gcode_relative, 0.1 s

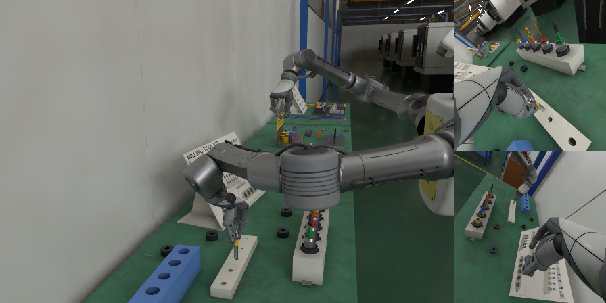R 587 -388 355, 0 0 -100, 40 92 0, 8, tips 17 34 123, 18 68 124, 7 47 80, -11 43 71. L 623 186 120, 0 0 -100, 38 93 0, 0, tips 17 -38 134, 17 -60 135, 7 -49 68, -11 -47 60. Base. Camera 341 1155 627, 29 -92 -25, -96 -29 -2

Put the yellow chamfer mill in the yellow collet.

T1 G91 G1 X0.0 Y0.0 Z0.0 A0.0 B0.0 C0.0 S7.9
T2 G91 G1 X-10.3 Y-18.6 Z8.7 A0.1 B0.0 C0.6 S0.4
